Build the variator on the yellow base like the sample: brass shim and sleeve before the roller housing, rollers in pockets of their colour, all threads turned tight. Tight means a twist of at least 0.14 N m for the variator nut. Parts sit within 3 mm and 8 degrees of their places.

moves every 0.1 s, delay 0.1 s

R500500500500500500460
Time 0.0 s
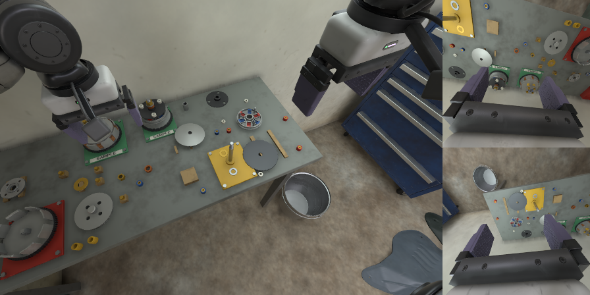C559 R544552310500600500409500459094e622521295 L447574312500600500409500459094e396541249 E476559

R496505503500501500460
R490514507501502500460
R483524513501504500500
R477533517501505501460
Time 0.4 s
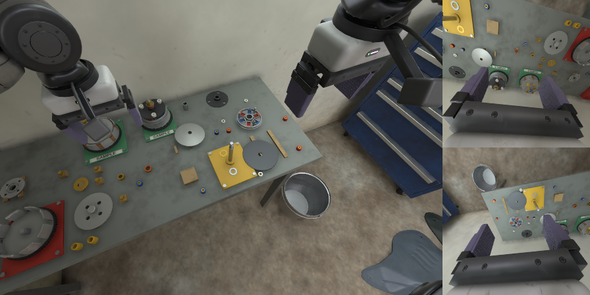C559 R540556313500600501408500461086e621521296 L447574312500600500409500459094e396541249 E476559

R474539519501505501460e478501517
R474541520502505500467e475501518
R474541520502505501500e474504519
R474541519501505501500e473507520
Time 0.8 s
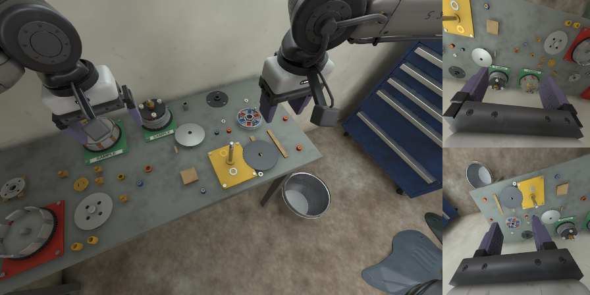C559 R529573321500600502405501468050e611522304 L447574312500600500409500459094e396541249 E476559

R475541519501504501500e472509519
R476542519502504501500e472511519
R476543518502504501500e471513519
R477543517501504501500e470515518
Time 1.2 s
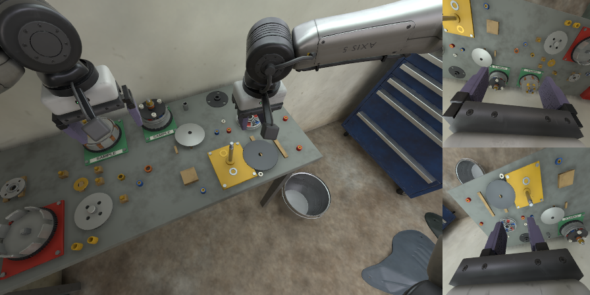C559 R519591329499600504403500475040e599525312 L447574312500600500409500459094e396541249 E476559

R478544516501504500500e470517517
R479545516501504500500e470519516
R480546515501504501500e473524515
R482547514502504501500e479533515
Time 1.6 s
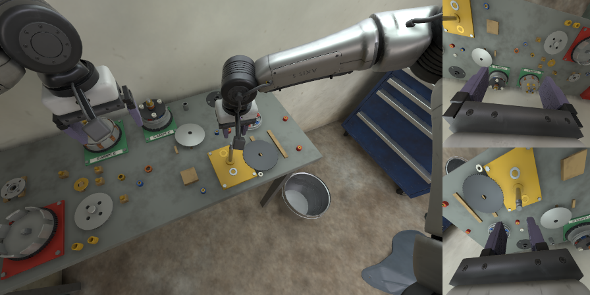C559 R509611336500600505402501481040e585533320 L447574312500600500409500459094e396541249 E476559

R485546511502503501500e483534513
R489543508501503501500
R493535506
R497524503
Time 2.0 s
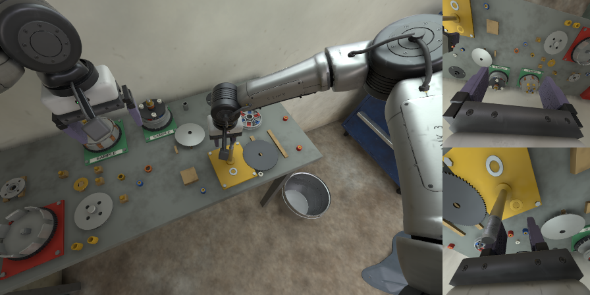C559 R503630340499600506401500485040e576546325 L447574312500600500409500459094e396541249 E476559

R499512501
hold
hold
R500501500
R500507500
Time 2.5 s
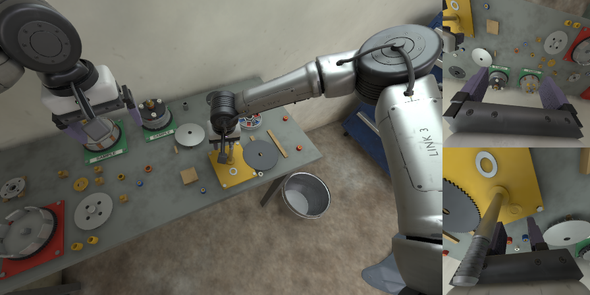C559 R503635341499600507401500485040e574550326 L447574312500600500409500459094e396541249 E476559

R500514501500501500500
R500516500
R500514500e498512502
R500511501e500514502
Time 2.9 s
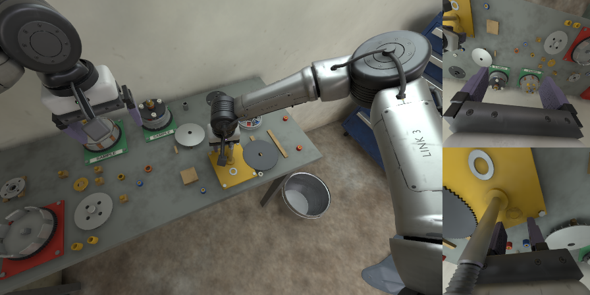C559 R502640341499600507401500486040e573553327 L447574312500600500409500459094e396541249 E476559

R500509501e503511501
Re501509501
R500506500501500500484
R500506500501500500500
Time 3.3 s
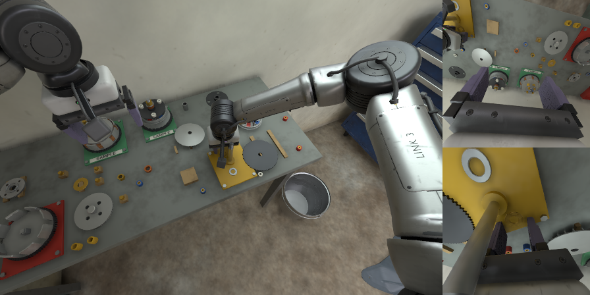C559 R502642341499600506401500486040e574557327 L447574312500600500409500459094e396541249 E476559

hold
hold
hold
hold
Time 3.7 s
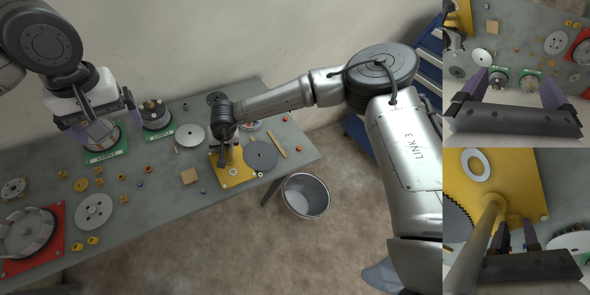C559 R502643341499600507401500486027e574558327 L447575312500600500409500459094e396542249 E476559

hold
R501506499500500500496
R501504499
R501501499
R501497499
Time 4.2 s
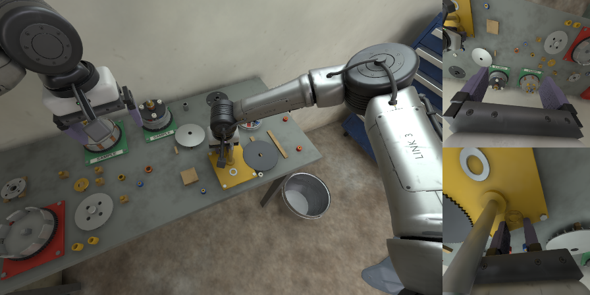C559 R502643341499600506401500486027e574558327 L447575312500600500409500459094e396542249 E476559

R501492499
R500491500
R500495500
hold
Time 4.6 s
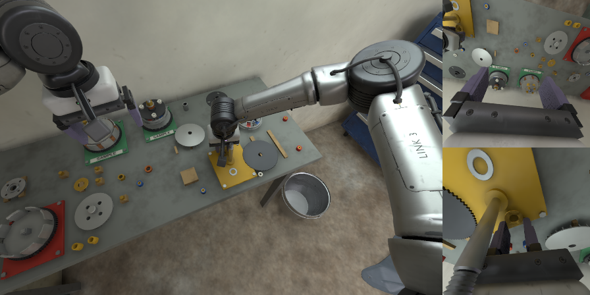C559 R503640341499600507401500486027e575557327 L447575312500600500409500459094e396542249 E476559

hold
hold
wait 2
R498488500
R495475499500501500500
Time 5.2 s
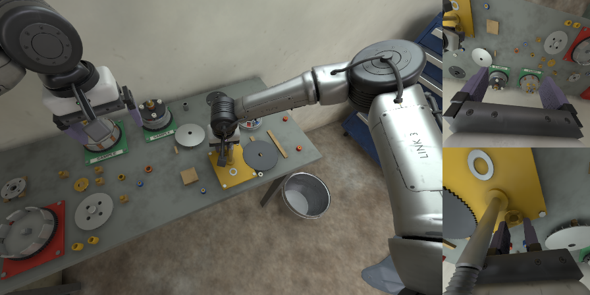C559 R503640341499600507401500486027e575557327 L447575312500600500409500459094e396542249 E476559

R484466497500503500500
R472465493500506500500
R459474490500507499500e463485498
R452486489500508500500e454491497
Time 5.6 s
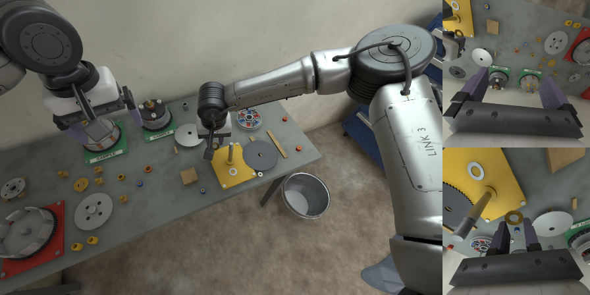C559 R493625339500600507400500493027e571550327 L447575312500600500409500459094e396542249 E476559

R449499487500508500500
R450508487500508500500
R453520488500508500500
R458528490500507501500
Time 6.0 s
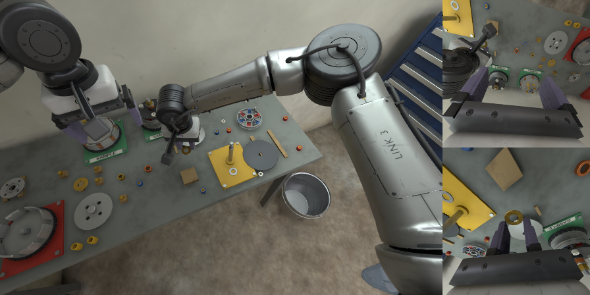C558 R472629328501600506400501506027e550553319 L447577307500600500409500460094e395545245 E476559

R472531493501505501500
R486531497501503500500
R495528500500502500500
R499522500
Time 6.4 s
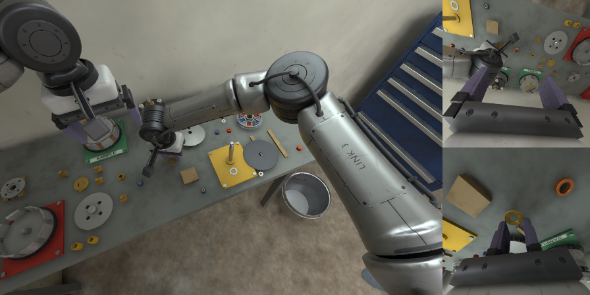C558 R461642326502600507401501513027e536562317 L447577307500600500409500460094e395545245 E476559

R501514500
R501508500
R500504501
hold
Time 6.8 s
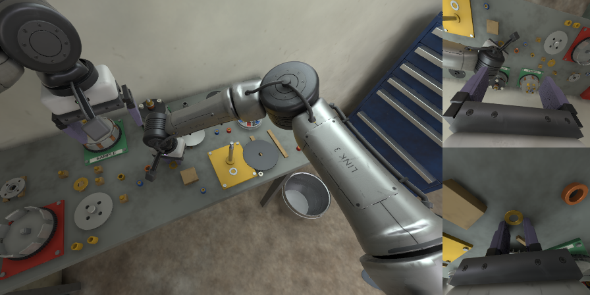C558 R461648326501600507401500513027e534567317 L447577307500600500409500460094e395545245 E476559

hold
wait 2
R501501499500500500510
R501501499500500500508e498495499
R500501500e498497499
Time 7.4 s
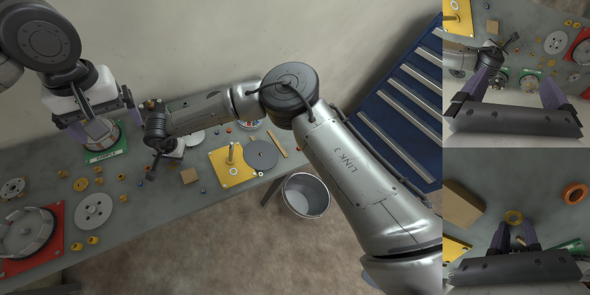C558 R461648326501600506401500513027e534567317 L447577307500600500409500460094e395545245 E476559

hold
hold
hold
hold
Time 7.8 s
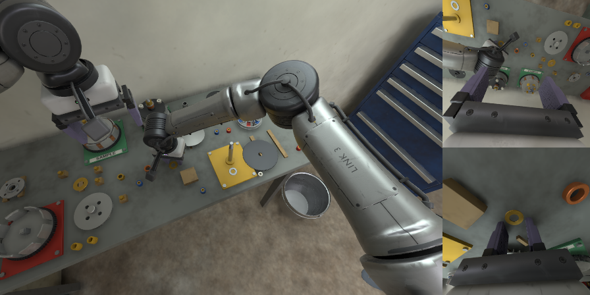C558 R461648326501600506401500513035e534566317 L447577307500600500409500460094e395545245 E476559

hold
R503491499500498500504
R508480497500496500500
R517468495500494500500
R525462493499493500500
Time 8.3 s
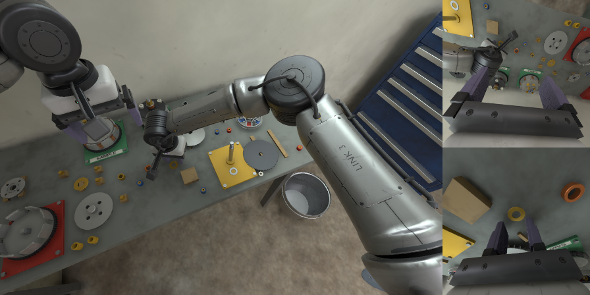C558 R462643325501600506401500510035e536563317 L447577307500600500409500460094e395545245 E476559

R530460492498492500500
R532462490499491499500
R534464489499491499500
R535465489498491499500e539475499
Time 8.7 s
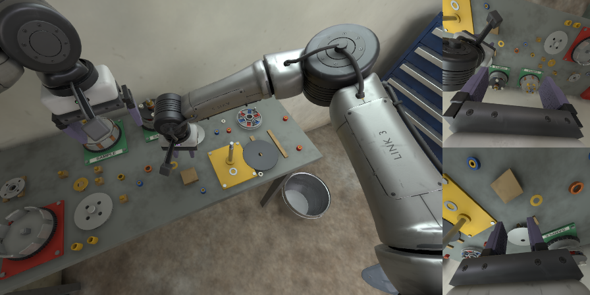C558 R475627322500600505400500498039e551551319 L447577307500600500409500460094e395545245 E476559

R538468489498490500500e541477497
R540472488498489500500
R543481487498489499500
R543491486498488499500
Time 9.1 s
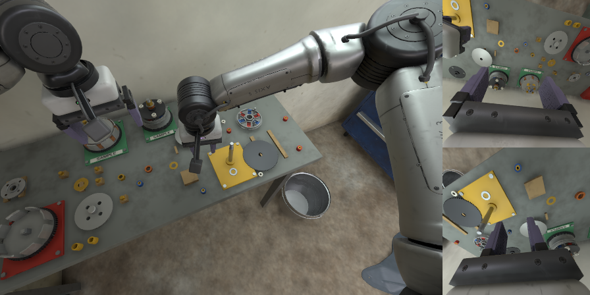C559 R491610322499600503402500482039e569539324 L447574312500600500409500459094e396542249 E476559

R539507488498489499500
R533523490499491499500
R524537492499493500500e516517501
R515544495499495500500
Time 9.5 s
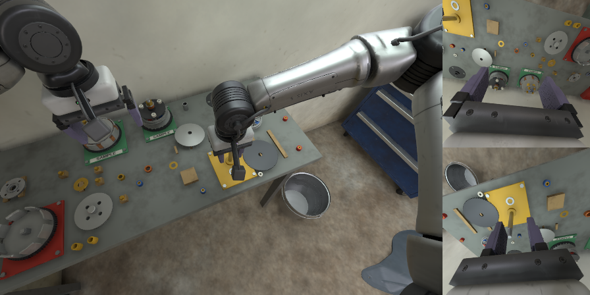C559 R508612317500600501406501467039e585541323 L447574312500600500409500459094e396542249 E476559

R509543497499497499500
R504537498500498500500
R502529500500499500500
R501520500
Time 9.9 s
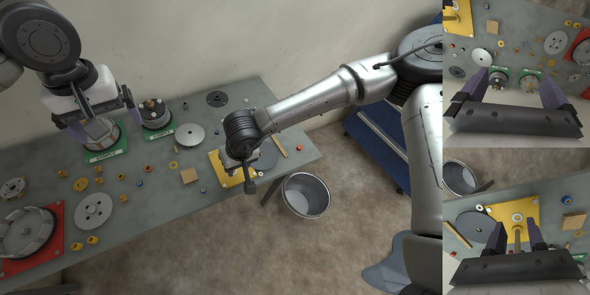C558 R513633310500600500407500462039e586553319 L447577307500600500409500460094e395545245 E476559

R500510500
hold
hold
hold
R500509501
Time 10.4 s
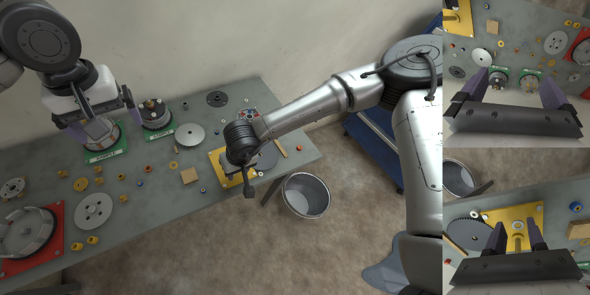C558 R513639310500600500408500462039e585557320 L447577307500600500409500460094e395545245 E476559

R500518501500499500500
R500518500e494508502
R499513500
R500507501
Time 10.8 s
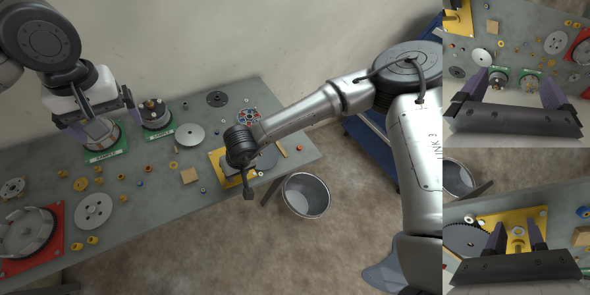C558 R513644310500600500408500461039e584560320 L447577307500600500409500460094e395545245 E476559

R500502500
hold
R500502500500500500484
hold
hold
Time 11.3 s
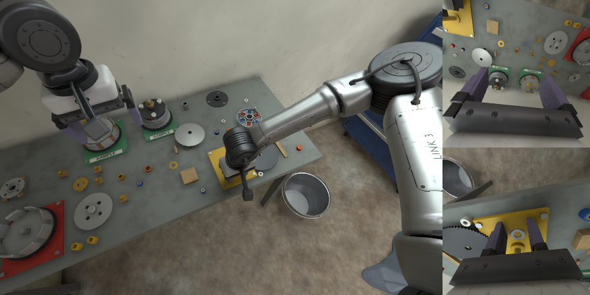C558 R513646310500600500408500461039e584560321 L447577307500600500409500460094e395545245 E476559

hold
hold
hold
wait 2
R501489500
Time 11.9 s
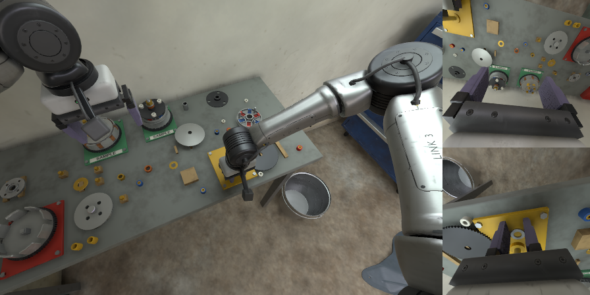C558 R512646310500600500408500461027e583560321 L447577307500600500409500460094e395545245 E476559

R501477500
R500467500
R498465499
R492473495500498500500e497483498
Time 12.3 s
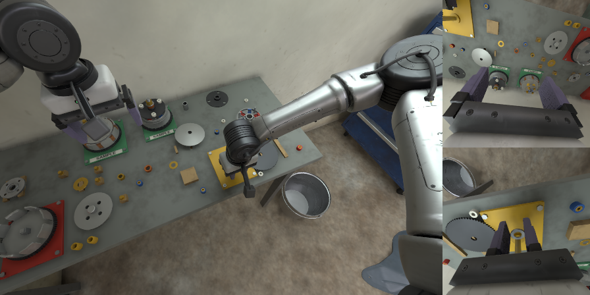C558 R513637310500600500408500461027e586556319 L447577307500600500409500460094e395545245 E476559

R483484490500496500500e483488501
R470496482500494500500e465494504
R459503475500492500500
R455509472500491500500
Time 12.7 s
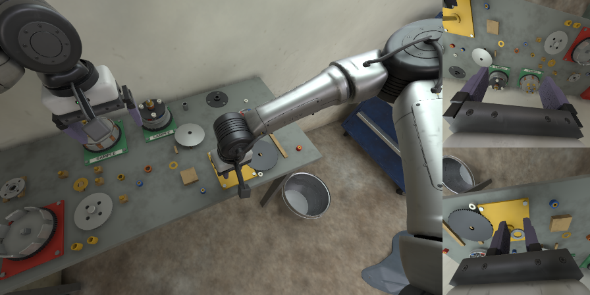C559 R505626311500600500411500455027e579547325 L447574312500600500409500459094e396541249 E476559

R456513472499491500500
R458515474499491501500
R462518476500492501500e453511496
R472520482500494501500
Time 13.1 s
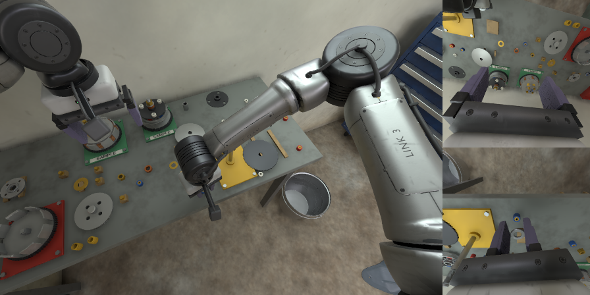C559 R486631299500600500418500443027e555552326 L447574312500600500409500459094e396541249 E476559

R483520490500496500500
R494520496500498500500
R499519499
R501514501
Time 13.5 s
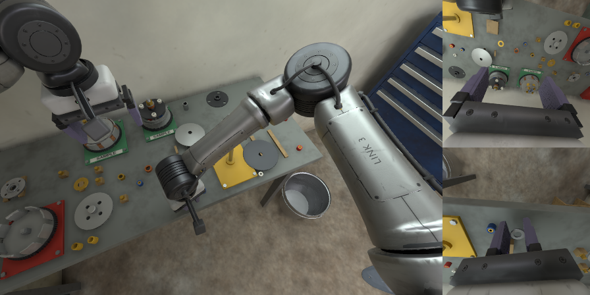C559 R478640293500600500421500438027e544557325 L447574312500600500409500459094e396541249 E476559

R500508501
R500504500
hold
hold
